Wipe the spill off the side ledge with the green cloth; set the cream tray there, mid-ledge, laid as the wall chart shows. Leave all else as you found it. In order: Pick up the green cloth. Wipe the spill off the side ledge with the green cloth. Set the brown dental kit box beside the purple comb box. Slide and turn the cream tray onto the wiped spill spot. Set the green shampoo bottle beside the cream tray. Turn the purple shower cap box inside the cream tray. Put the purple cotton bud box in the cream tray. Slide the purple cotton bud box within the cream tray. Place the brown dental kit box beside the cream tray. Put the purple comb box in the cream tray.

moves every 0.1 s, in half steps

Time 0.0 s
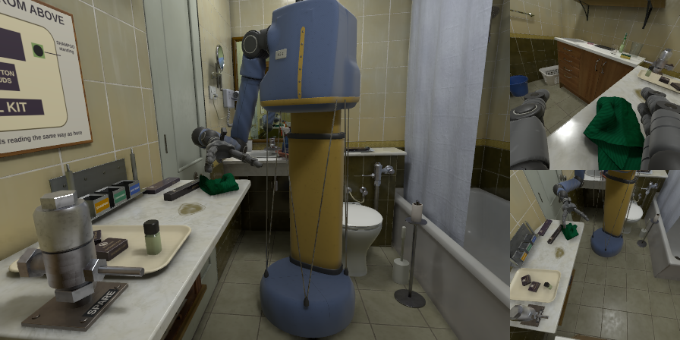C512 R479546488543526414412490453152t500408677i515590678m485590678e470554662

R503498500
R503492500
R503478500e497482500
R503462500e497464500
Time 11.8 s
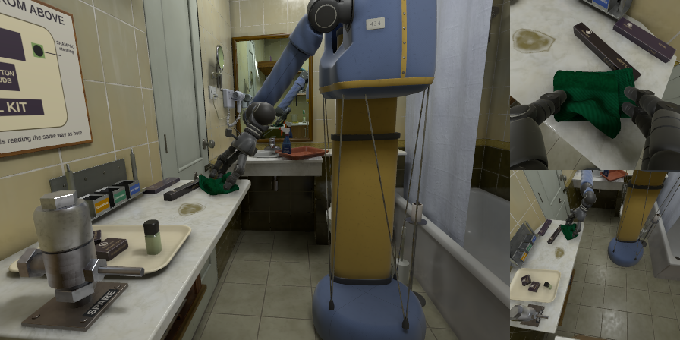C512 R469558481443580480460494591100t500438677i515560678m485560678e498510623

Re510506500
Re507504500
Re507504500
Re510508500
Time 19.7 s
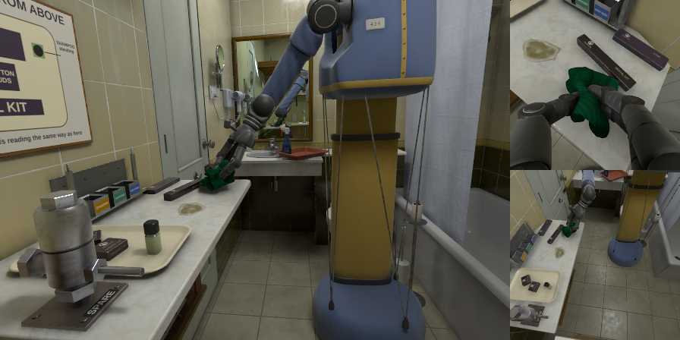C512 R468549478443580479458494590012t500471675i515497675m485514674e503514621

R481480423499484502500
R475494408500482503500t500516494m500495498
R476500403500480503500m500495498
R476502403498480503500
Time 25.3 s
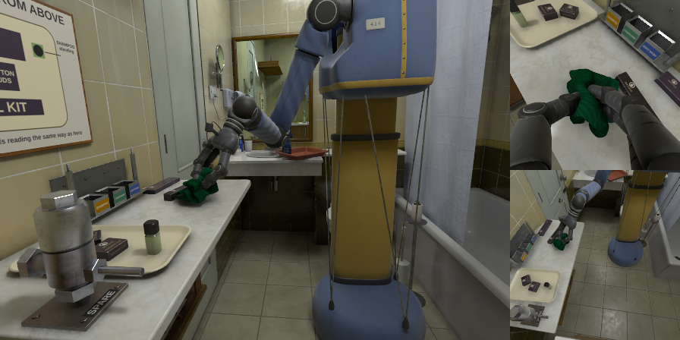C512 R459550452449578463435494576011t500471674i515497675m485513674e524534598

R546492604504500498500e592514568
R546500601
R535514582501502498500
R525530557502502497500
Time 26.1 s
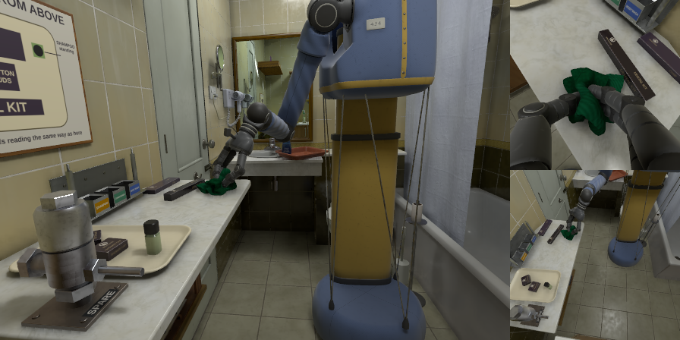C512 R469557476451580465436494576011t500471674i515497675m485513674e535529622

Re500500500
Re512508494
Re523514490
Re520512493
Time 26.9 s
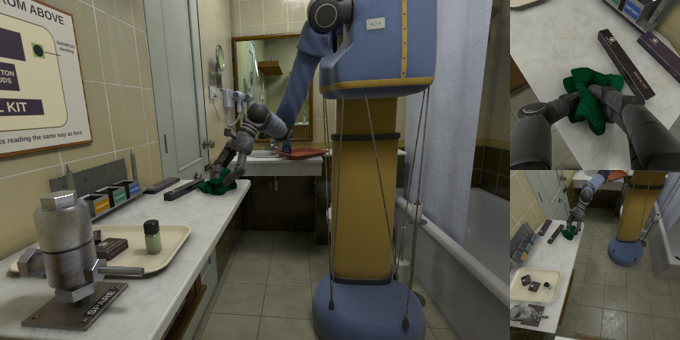C512 R469557476451580465436494577012t500472675i515498675m485514674e532528623

Rt500482502i500546503m500531504e518510493
Rt500479502i500543502m500529503e518510493
R503496500t500484501i500529499m500518500e519510492
R503494500t500494500i500512499m500507500e519512492
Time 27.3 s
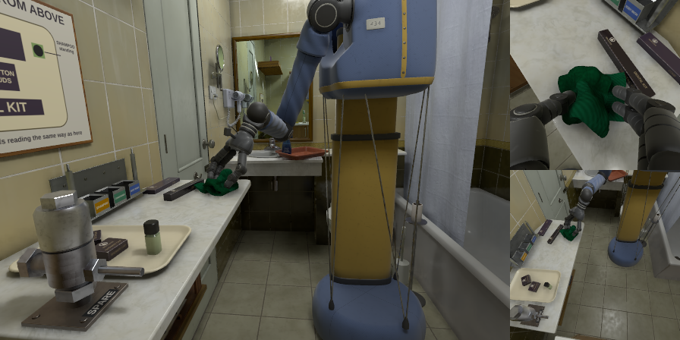C512 R469557476451580465436494576068t500453676i515543678m485545678e533528622

R503486500t500499500e529518485
R504476501t500501500e545526474
R504460501e574540453
R503450500e595550432
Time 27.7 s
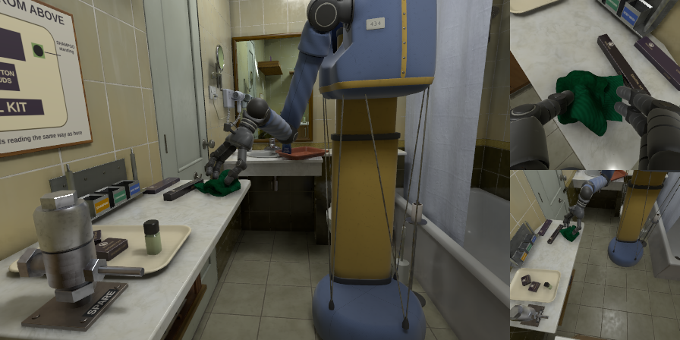C512 R469552476451580465436494576072t500452676i515546678m485546678e541533617

R504458501e584542433
R504470501e549526452
R499484502
R499494502
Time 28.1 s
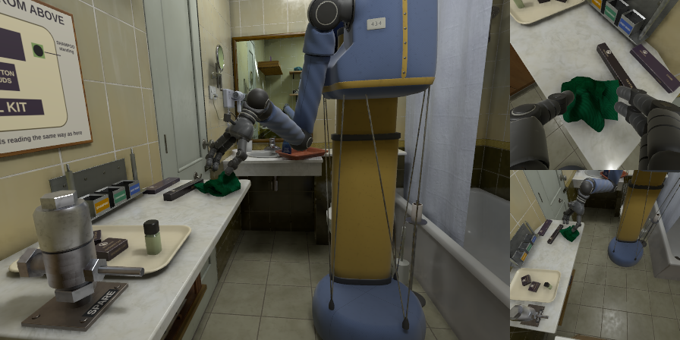C512 R469545476451580465436494576072t500452676i515546678m485546678e555540606

hold
hold
hold
R492498497502494504500t500504500i500496500m500496500
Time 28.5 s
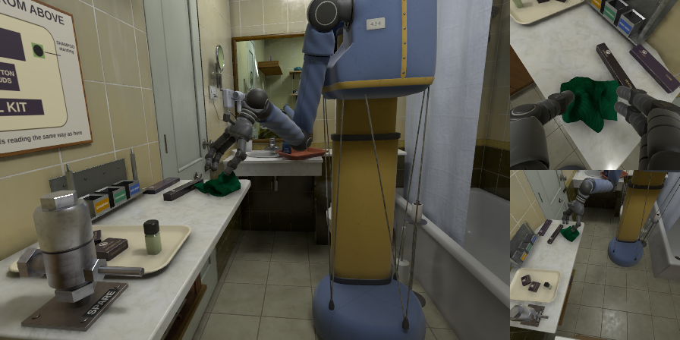C512 R469545476451580465436494576072t500452676i515546678m485546678e554539607

R478500493505488504500t500512500i500488500m500488500
R464502488508482503500t500512500m500488500
R462504481510480503500t500511500i500488500m500488500
R456502482515480504500t500506499i500495499m500495499e549516364
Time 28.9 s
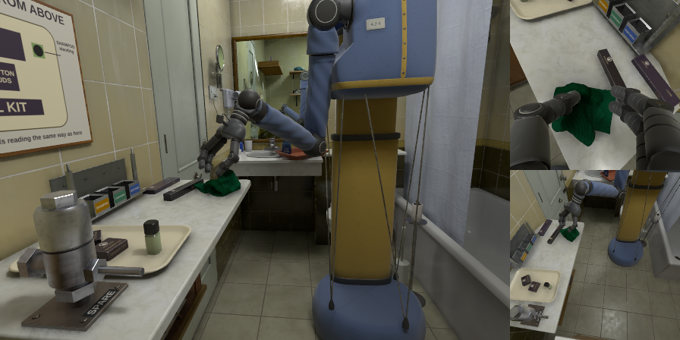C512 R462546473453580463427488567049t500464677i515535678m485535678e570545584

R454500485517480501500t500503500i500496500m500496500e529508366
R454500487520482497500t500508498i500495499m500494499e502500376
R450498489522482494500t500500501i500501500m500500501e471494384
R446500491523482490500t500507499i500495499m500495499
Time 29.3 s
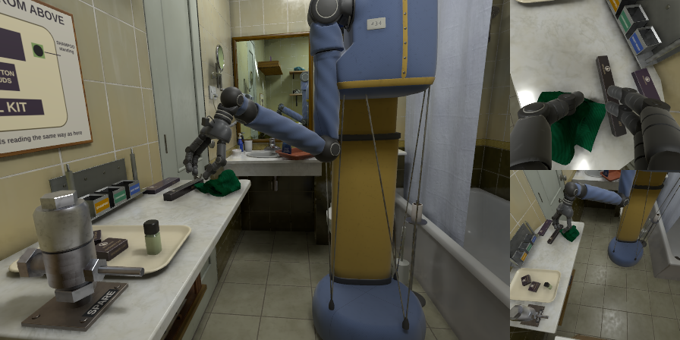C512 R453547470459585467419482555038t500470676i515530677m485530678e574546554

R446504494524480485500t500497501i500501501m500502500
R450508499525480481500m500501500
R461506505520482480500
R472504506513484483500
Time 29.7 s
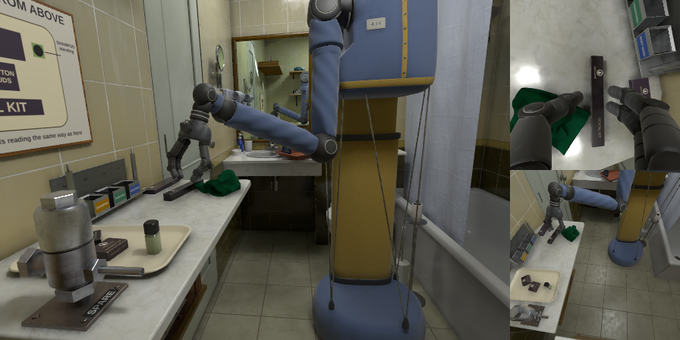C512 R441549469474594477409485539040t500468676i515531678m485530678e564540528

R486500505507490490500
R498498503
hold
hold
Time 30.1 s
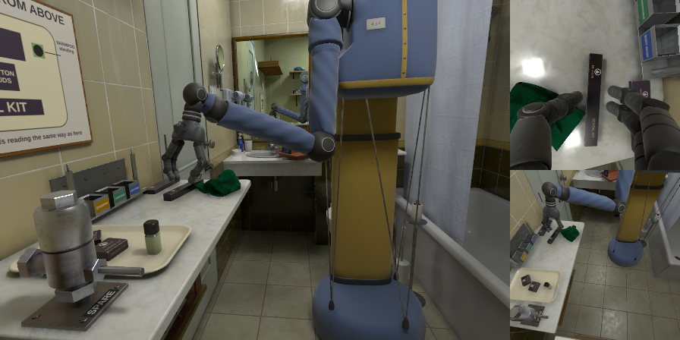C512 R438550470481596480406489533041t500468676i515531678m485531678e561538523

R502498501501500498500
R502506507504500495500
R501514511505500494500
R501524511505500491500
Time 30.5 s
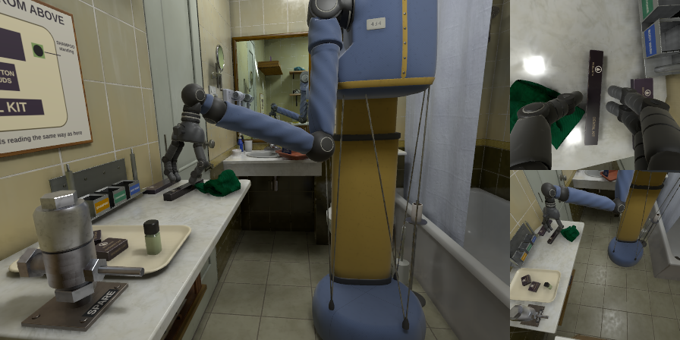C512 R438552471484597482406491533041t500468676i515531678m485531678e560538523

R502532507505500491500
R502530504505500494500
R502522504504500495500e487498500
R503508502e492496491
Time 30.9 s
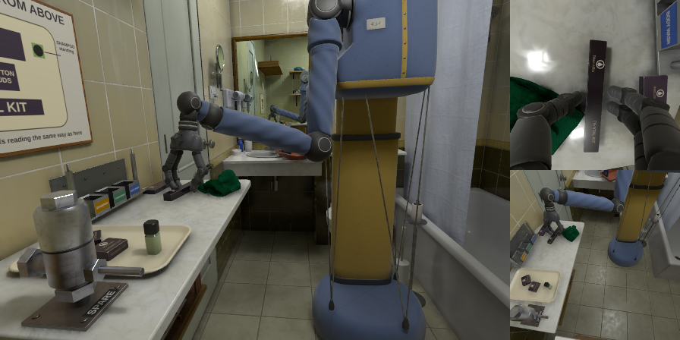C512 R438558472489598485406495532041t500467676i515531678m485531678e558538523

Re494498498
hold
R502504501500498500500
hold
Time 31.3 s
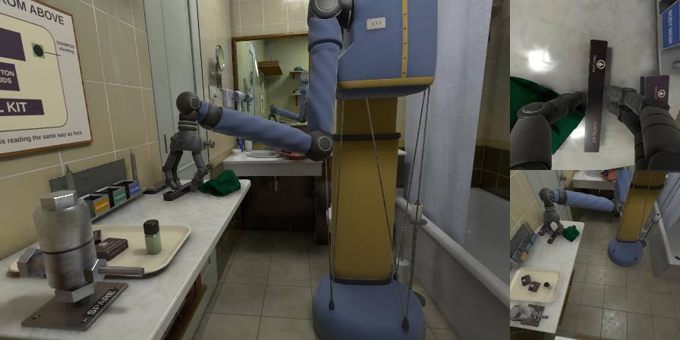C512 R439558472490598485405495532041t500468676i515531678m485531678e558537522

R503504502500500500500t500498501
Rt500502501i500496500m500497501
R503502502t500509501i500495500m500490501
R503498502i500495500m500490500
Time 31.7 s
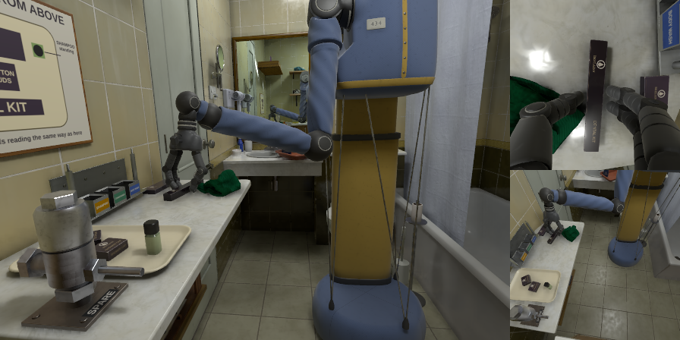C512 R438558472490598485405495532034t500472677i515527678m485530679e558537522

Rt500506500i500495500m500494500
Rt500503499i500495500m500494499
Ri500499500m500498500
Rt500505499i500499499m500496499
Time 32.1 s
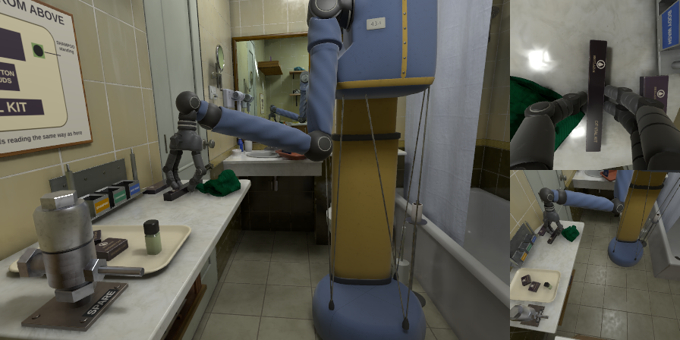C512 R438558472490598486405495532026t500476677i515525678m485525679e558537522

Rt500505499i500499499m500496499
Ri500498499
Ri500497499
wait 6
R503498502
R502488504
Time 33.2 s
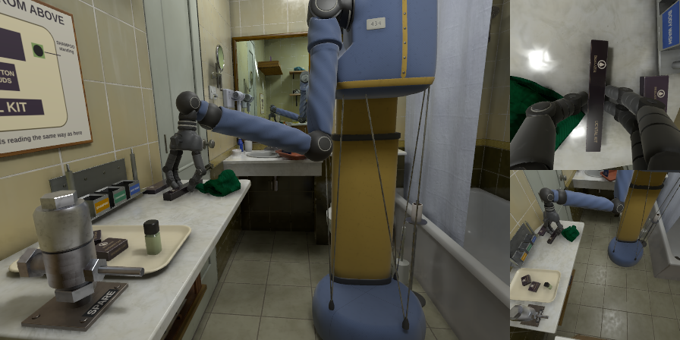C512 R439558472490598486405495532025t500478677i515525678m485525678e558537522

R500476507498498503500
R489466524496494512500t500502499
R478466541494492521500
R480476543495492519500
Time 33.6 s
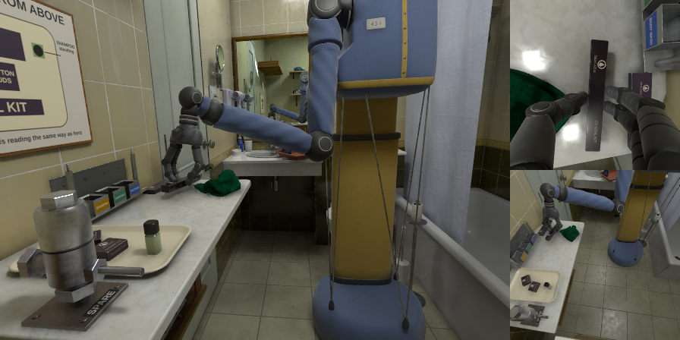C512 R436553476483597482405488529025t500477677i515525678m485524678e559538523

R486490532499494514500t500503499i500498500
R493496515
hold
hold
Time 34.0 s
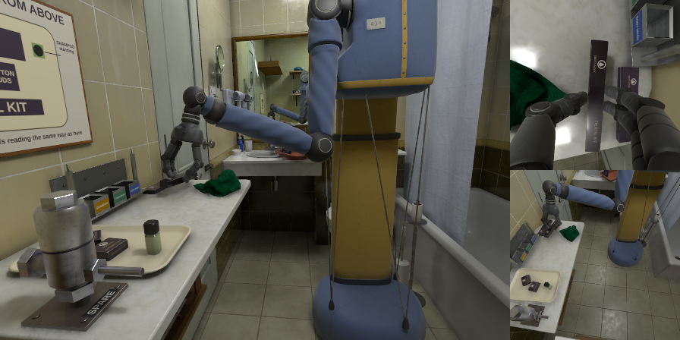C512 R433552480477596481405483526025t500477677i515525678m485524678e560539527

hold
hold
hold
R502496504
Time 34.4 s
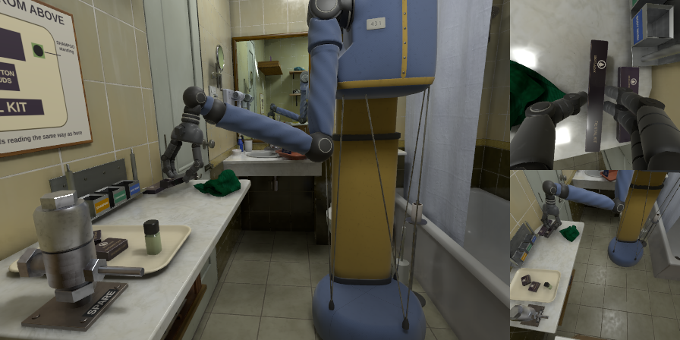C512 R433552480477596482405483526025t500477677i515525678m485524678e560539527

hold
hold
hold
R505504504501500496500
R505510506505500491500
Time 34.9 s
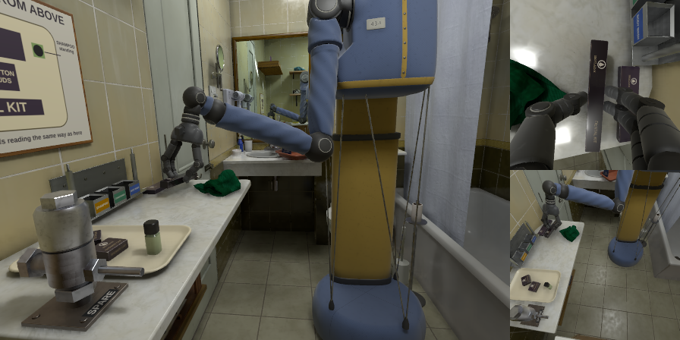C512 R433553481479596482405484526025t500477677i515525678m485524678e560539526

R504518505506500489500
R500522503505500491500
R502520501503500492500
R502514501502500494500
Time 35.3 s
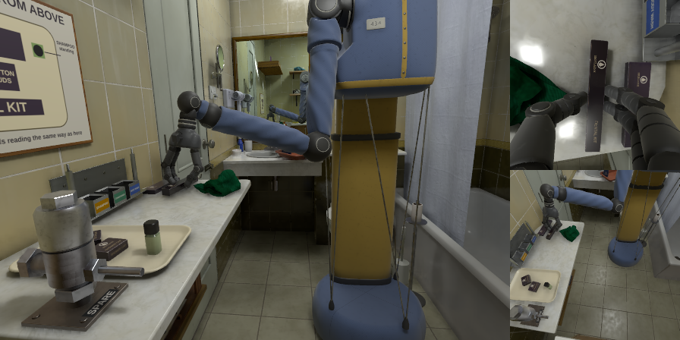C512 R434558481485598485404490526025t500477677i515525678m485524678e558538525

hold
hold
hold
R503498502t500501500i500499500m500499500
R503496502t500499500i500501500m500501500
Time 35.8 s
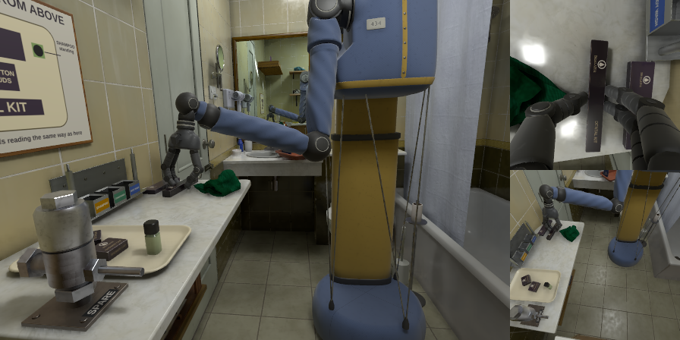C512 R434558481487598486404491526025t500477676i515525678m485525679e557538525

R503494502t500497500i500502500m500502500
R503484502498500506500t500496500i500504500m500503500
R503470502497500508500m500503500
R503464502495500509500t500496500i500501500
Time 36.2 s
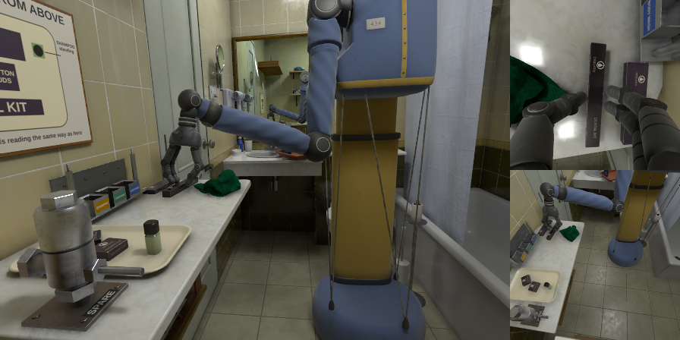C512 R434554481484597484404488526032t500474676i515528678m485528679e558538525

R504464501495500509500
R503478502
R502490501
hold
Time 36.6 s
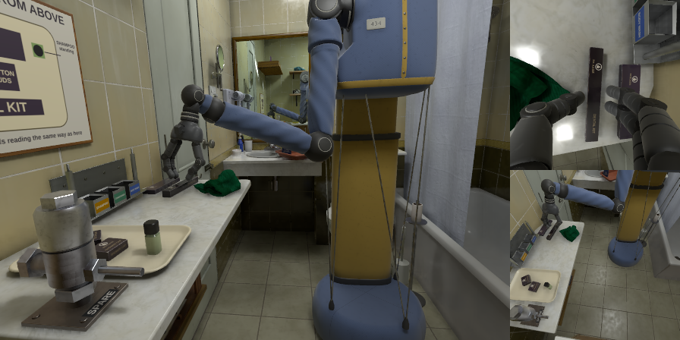C512 R434551481480597483405485526035t500471676i515528678m485528679e559539525

hold
R503494490498496503500t500496500i500504499m500504499e499498492
R508492473497490508500t500487500i500512499m500512499e505498491
R512490451493482512500t500480500i500520500m500520500e508500496
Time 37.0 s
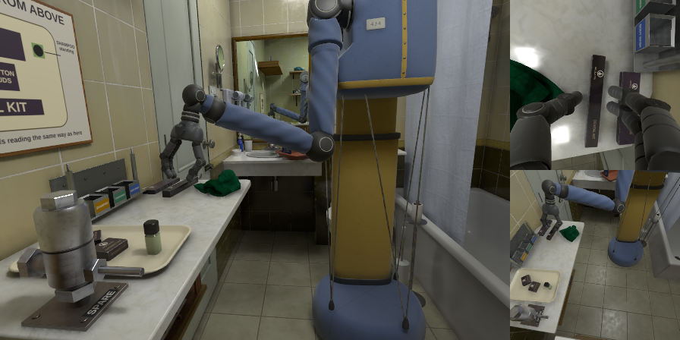C512 R434551478479596481404483523043t500467676i515531678m485532678e560538523

R513488434492476517500t500475500i500526500m500525500e510500500
R511488423491472518500t500473500i500528500m500527500e504500501
R507490422493470520500t500475500i500528500m500528500e498500503
R504490422494468518500t500474500i500527500m500524500e490500503
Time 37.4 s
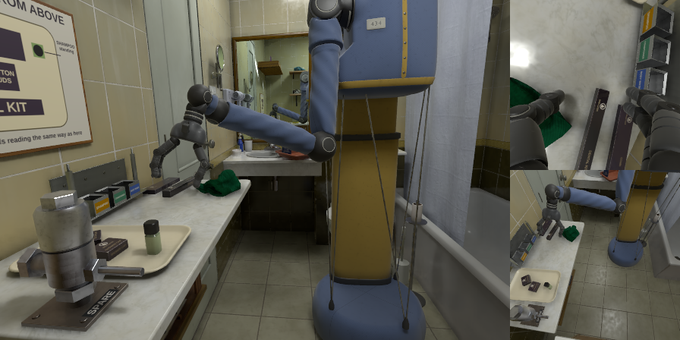C512 R436549460471591470405470502113t500432677i515568679m485567679e562539525

R501490423494466518500t500471500i500527500m500523501
R496494424495466516500t500480500m500514501
R490496427496466515500t500491499m500512499
R488494427497466513500t500498499m500506499
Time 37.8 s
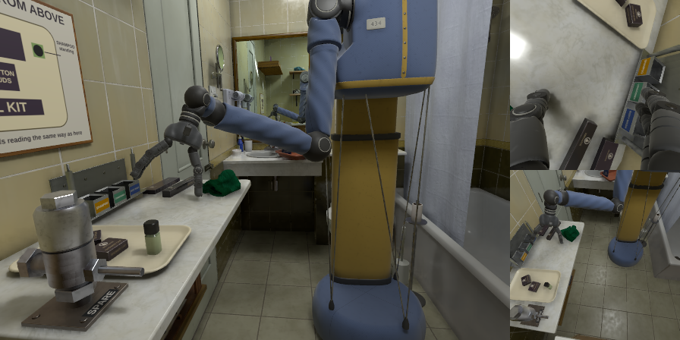C512 R434548443469587461411459479152t500409677i515590678m485587679e557538525

R486496426499464512500
R484496425501464511500
R486496423504464508500
R484494422505464506500
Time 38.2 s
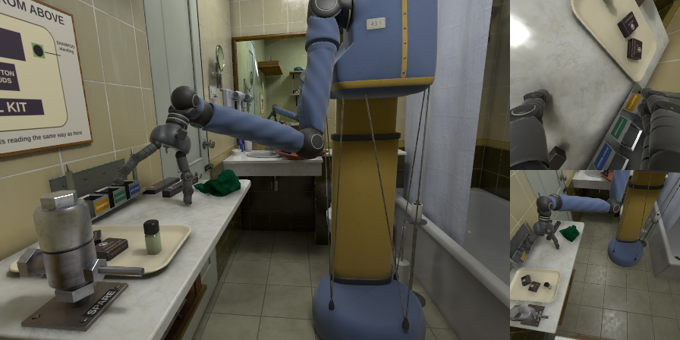C512 R431548426475586456423454455152t500408676i515590678m485590678e549534518

R485492418508464503500
R485494421509466502500
R487494419510466500500e425446440
R487494422511466499500e421440439
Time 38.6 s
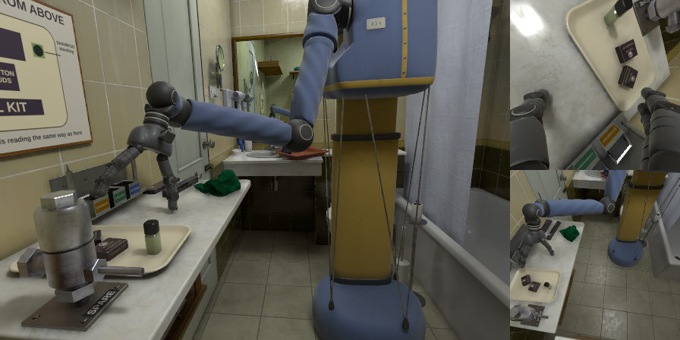C512 R428548408485589457438458434152t500408676i515590678m485590678e536525504

R487492422510464497500
R490494424511464496500
R492494428511466496500
R496496434514468495500
